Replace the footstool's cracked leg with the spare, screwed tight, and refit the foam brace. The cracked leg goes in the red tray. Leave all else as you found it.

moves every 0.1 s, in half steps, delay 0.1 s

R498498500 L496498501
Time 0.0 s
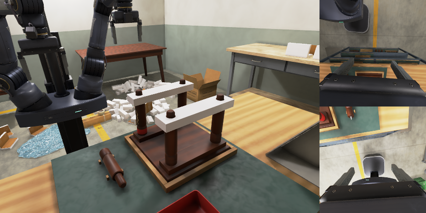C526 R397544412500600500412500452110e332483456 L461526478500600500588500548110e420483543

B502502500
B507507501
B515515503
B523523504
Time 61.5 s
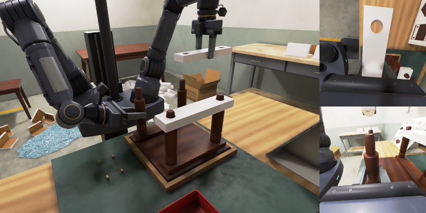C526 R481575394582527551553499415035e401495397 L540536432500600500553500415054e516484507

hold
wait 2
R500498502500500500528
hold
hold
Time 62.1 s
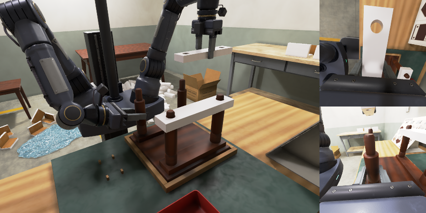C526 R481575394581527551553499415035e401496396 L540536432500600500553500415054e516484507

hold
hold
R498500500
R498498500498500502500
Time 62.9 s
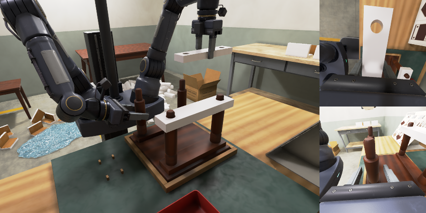C526 R481574394578539549554500416063e400493400 L540536432500600500553500415054e516484507

R498472502469500547500
R498472500469498549500
R498474498467496550500
R496482499465490546500
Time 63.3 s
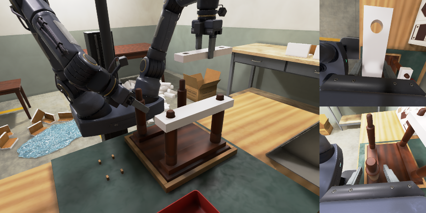C526 R481568394558573538555500416063e397485415 L540536432500600500553500415054e516484507

R494494499464482542500
R494504499463474540500
R494508499463470538500e548496517
R493510497464468536500
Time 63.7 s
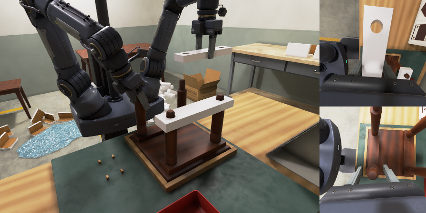C526 R480567394528594521567497426063e402482421 L540536432501600500553500415054e516484506

R493508497468470533500
R493506497473476528500
R494504499480482520500
R496502499488490513461
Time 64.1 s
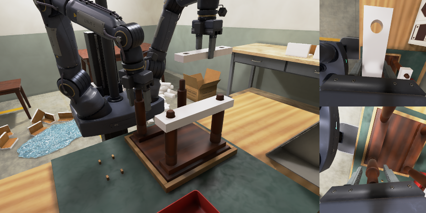C526 R479569393504600503580499441063e411482424 L541536432500600500553500415054e516484507

hold
hold
hold
hold
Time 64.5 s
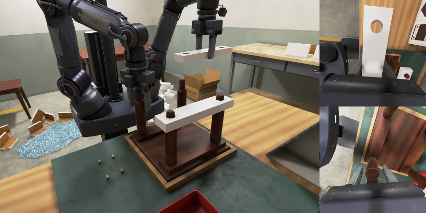C526 R479569393500600500582500443051e413482424 L541536432500600500553500415054e516484507

hold
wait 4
R500500502
R498502502500504500500
R498502502500530500500
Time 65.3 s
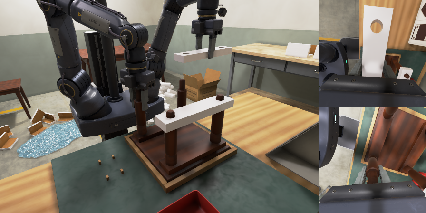C526 R479569393500600500582500443035e413482424 L540536432500600500553500415054e516484507

R498502502500560500500
R500502502500588500500
R500502502500604500500
R500502502500614500500e515496525
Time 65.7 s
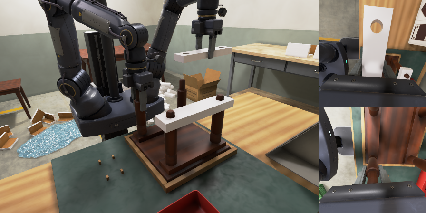C526 R479569393500600500555500416035e414482426 L540536432500600500553500415054e516484506

R500502502500614500500
R500502500500616500500
R500502500500614500500
R500502500500614500500e520498529
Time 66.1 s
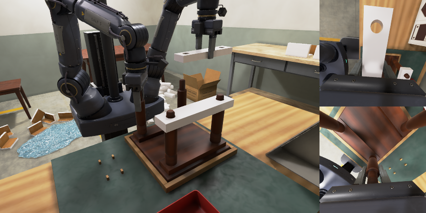C526 R479569393500600500476500403035e417481431 L540536432500600500553500415054e516484506

R500502500500616500500
R500500500500614500500
R500500500500616500500
R498500500500618500500e528504537
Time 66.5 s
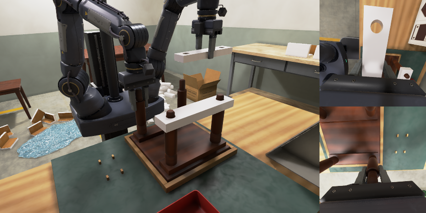C526 R479569393500600500413500451035e421481436 L540536432500600500553500415054e516484506

R498500500500616500500
R498500500500616500500
R498500500500614500500
R498500500500616500500
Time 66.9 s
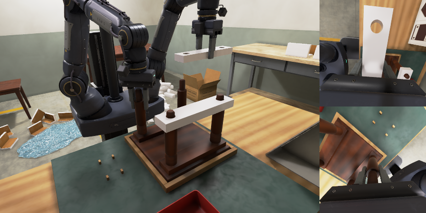C526 R479569393500600500405500532035e426482444 L541536432500600500553500415054e516484506

R498500500500616502500
R498500500500614502500e545520542
R498500500500612500500
R498500500500598502500
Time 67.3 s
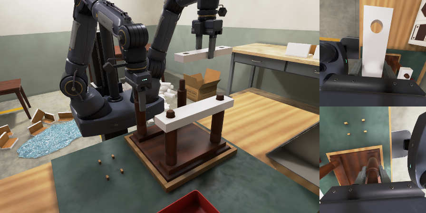C526 R479569393500600500461500592035e434485452 L541536432500600500553500415054e516484506

R498500500500580502513
R498500500500546500500
hold
hold
